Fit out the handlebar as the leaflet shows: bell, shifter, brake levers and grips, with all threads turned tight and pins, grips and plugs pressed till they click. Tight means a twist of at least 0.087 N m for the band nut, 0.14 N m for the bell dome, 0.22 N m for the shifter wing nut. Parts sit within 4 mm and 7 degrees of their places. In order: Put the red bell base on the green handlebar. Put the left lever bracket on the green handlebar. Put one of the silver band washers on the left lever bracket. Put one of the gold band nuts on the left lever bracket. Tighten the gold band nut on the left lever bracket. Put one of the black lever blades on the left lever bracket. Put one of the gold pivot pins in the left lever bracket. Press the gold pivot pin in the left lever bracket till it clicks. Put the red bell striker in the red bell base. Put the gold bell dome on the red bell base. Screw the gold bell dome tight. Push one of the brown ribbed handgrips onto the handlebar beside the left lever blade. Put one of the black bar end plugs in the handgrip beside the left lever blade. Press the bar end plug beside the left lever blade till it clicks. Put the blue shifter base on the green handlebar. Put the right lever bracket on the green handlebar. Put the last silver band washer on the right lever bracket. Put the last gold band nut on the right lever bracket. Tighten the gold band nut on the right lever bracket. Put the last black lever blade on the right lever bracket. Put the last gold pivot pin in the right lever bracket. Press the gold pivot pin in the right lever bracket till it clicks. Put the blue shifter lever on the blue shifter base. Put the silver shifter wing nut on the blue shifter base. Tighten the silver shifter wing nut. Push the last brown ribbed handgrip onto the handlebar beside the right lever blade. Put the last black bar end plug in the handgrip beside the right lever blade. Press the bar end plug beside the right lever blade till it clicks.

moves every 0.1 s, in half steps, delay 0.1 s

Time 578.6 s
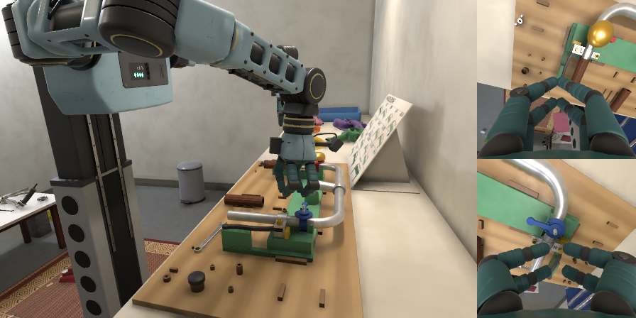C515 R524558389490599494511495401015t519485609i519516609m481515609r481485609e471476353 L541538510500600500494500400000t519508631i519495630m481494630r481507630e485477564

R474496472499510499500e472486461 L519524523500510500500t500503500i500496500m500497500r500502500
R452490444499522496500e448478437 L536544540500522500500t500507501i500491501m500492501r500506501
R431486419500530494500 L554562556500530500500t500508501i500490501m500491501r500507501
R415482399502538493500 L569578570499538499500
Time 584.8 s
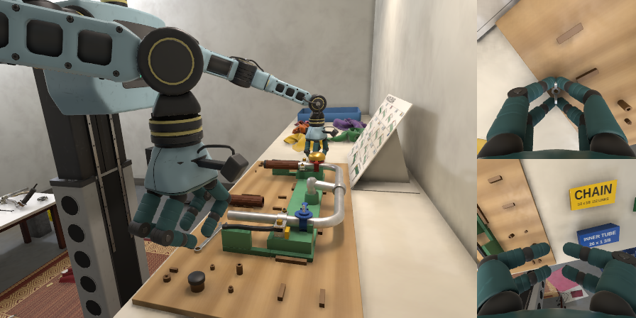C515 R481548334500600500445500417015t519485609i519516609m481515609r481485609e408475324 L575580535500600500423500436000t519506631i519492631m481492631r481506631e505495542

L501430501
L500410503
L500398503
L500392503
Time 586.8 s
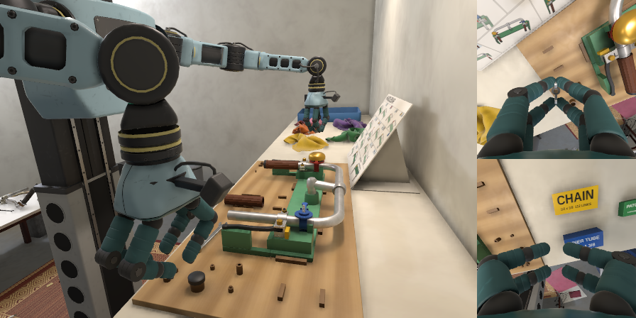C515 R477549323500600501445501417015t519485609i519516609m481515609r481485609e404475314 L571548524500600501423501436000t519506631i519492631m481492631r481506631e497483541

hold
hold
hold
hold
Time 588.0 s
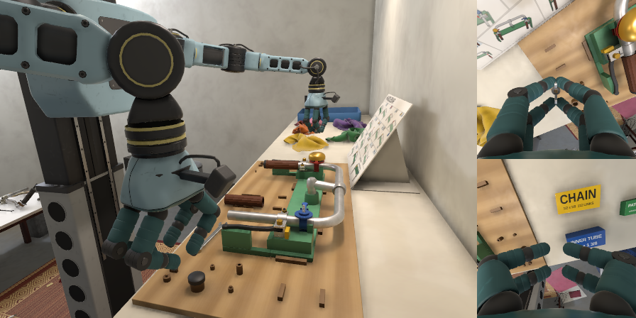C515 R478548325500600500445500417015t519485609i519516609m481515609r481485609e405475314 L572549526500600500423500436000t519506631i519492631m481492631r481506631e497483542

L492504480500482500500
L485506451500460500500
L478508420500438500500
L471508394500418500500
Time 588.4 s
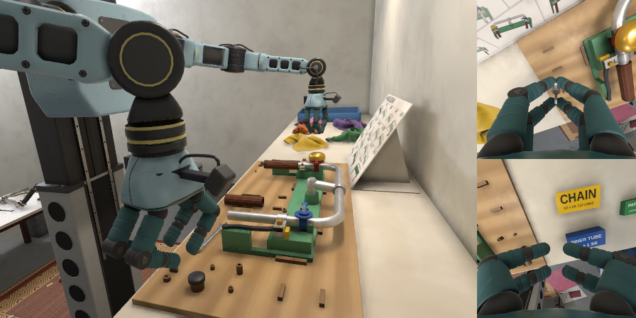C515 R478548325500600500445500417015t519485609i519516609m481515609r481485609e405475314 L570549521500600500432500426000t519506631i519492631m481492631r481506631e497483542

L466508377500404500500
L463510368499398501500
L461510365497394500500
L461512362497392500500
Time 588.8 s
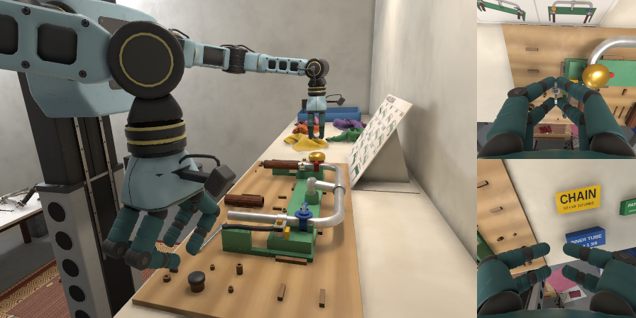C515 R478548325500600500445500417015t519485609i519516609m481515609r481485609e405475314 L566550502500600501477501403000t519506631i519492631m481492631r481506631e499484540

L461510362500392500500
L462510364499392501500
L461510362499392501500
L462510364500392500500e542512424
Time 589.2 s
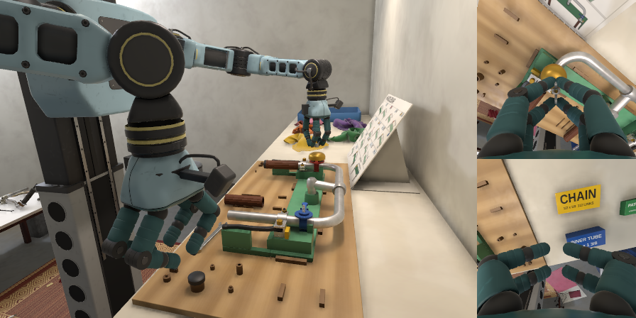C515 R478548325500600500445500417015t519485609i519516609m481515609r481485609e405475314 L560551479500600500535500406000t519506631i519492631m481492631r481506631e503486534

L461510362500392500500
L462510364499390499500
L461510362499390499500
L461510362497392500500
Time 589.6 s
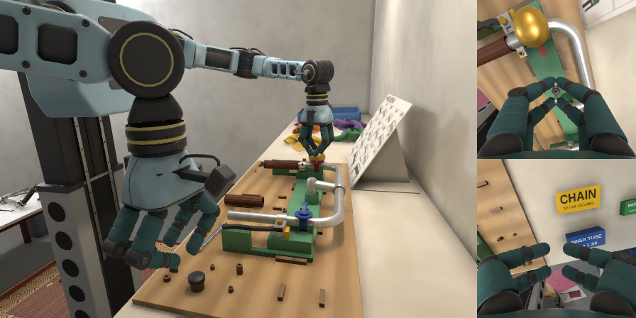C515 R478548325500600500445500417015t519485609i519516609m481515609r481485609e405475314 L554553457500600501581500442000t519506631i519492631m481492631r481506631e509489523

L461508362499392501500
L461508362499392501500
L459510364500392500500
L459510364500392500500
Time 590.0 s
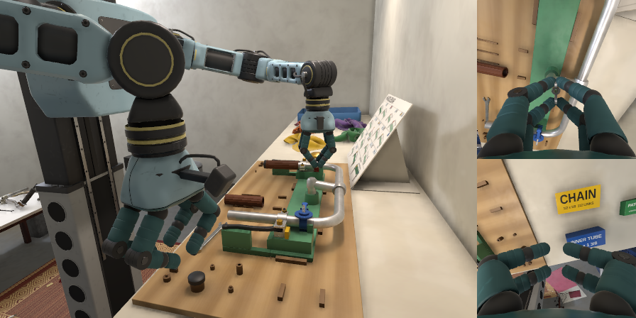C515 R478548325500600500445500417015t519485609i519516609m481515609r481485609e405475314 L548554435499600500600501497000t519506631i519492631m481492631r481506631e513492507

L459510364499392499500
L459510364499392499500
L459508364499392499500
L461508365499394499500
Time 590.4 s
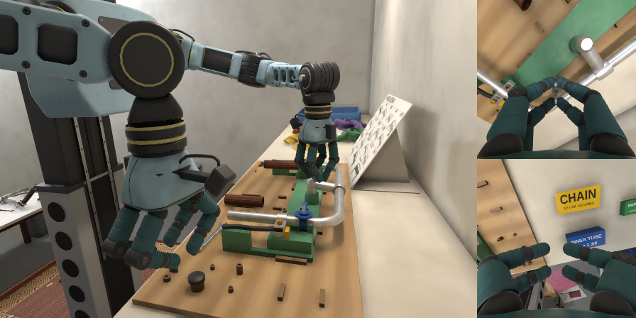C515 R478548325500600500445500417015t519485609i519516609m481515609r481485609e405475314 L542556413499600501585500553000t519506631i519492631m481492631r481506631e513495488

L462508372499398499500
L465508391499412499500
L473506417499430499500
L480502448499454499500
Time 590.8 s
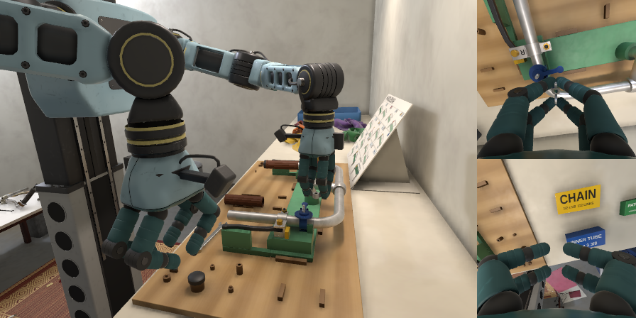C515 R478548325500600500445500417015t519485609i519516609m481515609r481485609e405475314 L537557392499600501546500589000t519506631i519492631m481492631r481506631e507495466

hold
hold
L496500501499496499500t499491496i501518490m501516491r501484491
hold
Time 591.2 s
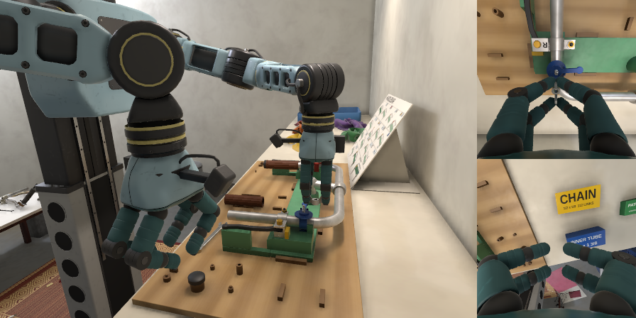C515 R478548325500600500445500417015t519485609i519516609m481515609r481485609e405475314 L535557387499600500532500595000t519506631i519492631m481492631r481506631e503494458

hold
Lt500490496
hold
hold
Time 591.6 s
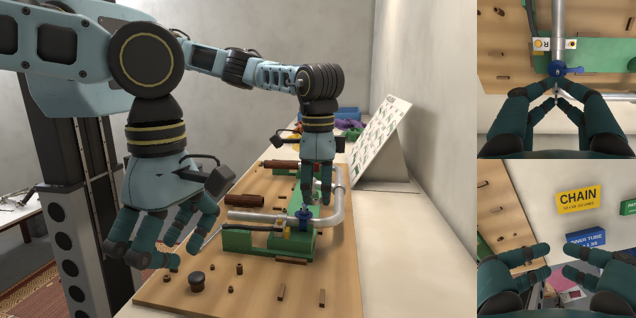C515 R478548325500600500445500417015t519485609i519516609m481515609r481485609e405475314 L535557387500600500532500595000t518507631i519492631m481492631r481507631e503494458

hold
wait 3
L492500510
L488500511
L480502513
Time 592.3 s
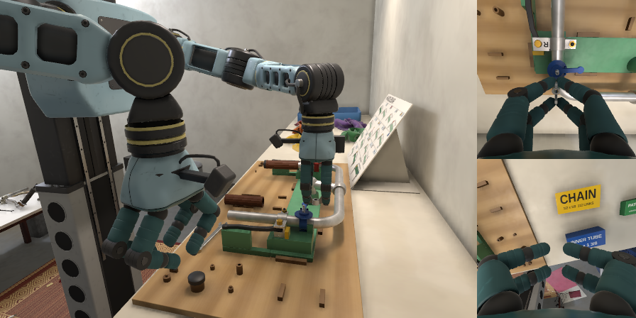C515 R478548325500600500445500417015t519485609i519516609m481515609r481485609e405475314 L535557387500600500532500595000t518507631i519492631m481492631r481507631e503494458

L471504516
L470504517
L471506516
L480508513
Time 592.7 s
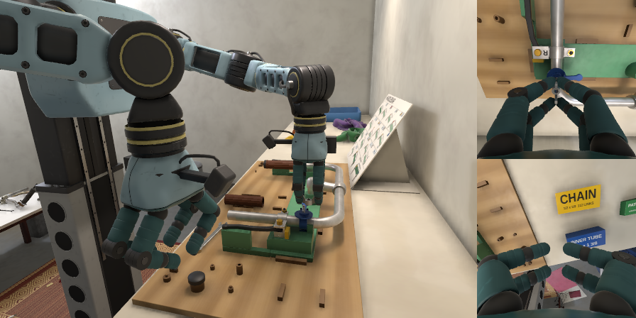C515 R478548325500600500445500417015t519485609i519516609m481515609r481485609e405475314 L532558389500600500532500595000t518507631i519492631m481492630r481507631e505495462

L487510509
L493512507
L494512505
L496510504
